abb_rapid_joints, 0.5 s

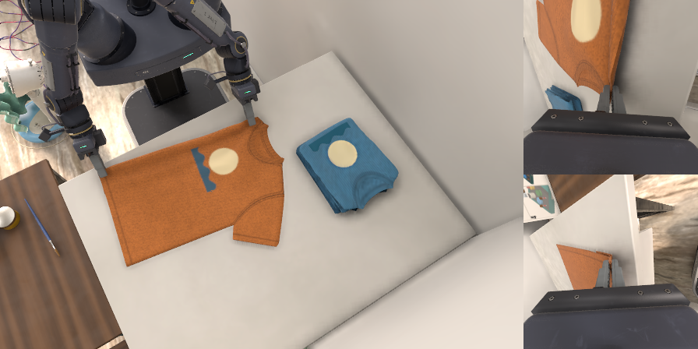R joints -23 49 -57 137 -35 -44 -60, 413 -304 844, 61 -6 -79, -78 8 -62, 4. L joints -59 71 -60 131 -33 -39 -29, 456 133 844, 61 -6 -79, -78 8 -62, 4. Torso joints 520. Base. Camera 972 -124 1880, -32 19 -93, 46 89 2
T_ROB_R: MoveAbsJ [-23.0,49.0,-56.6,137.3,-34.7,-43.9,-60.0], vmax, fine, tool0;
T_ROB_R: g_MoveTo 4.1;
T_ROB_L: MoveAbsJ [-58.7,70.5,-60.0,131.5,-32.8,-38.6,-29.4], vmax, fine, tool0;
T_ROB_L: g_MoveTo 3.9;
Set_torso [520.3];
Set_base [0.0,0.0,0.0];

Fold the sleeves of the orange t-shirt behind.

T_ROB_R: MoveAbsJ [-23.2,48.4,-56.8,137.4,-35.1,-43.5,-59.9], vmax, fine, tool0;
T_ROB_R: g_MoveTo 22.1;
T_ROB_L: MoveAbsJ [-58.9,70.1,-60.0,131.5,-33.1,-38.3,-29.3], vmax, fine, tool0;
T_ROB_L: g_MoveTo 20.3;
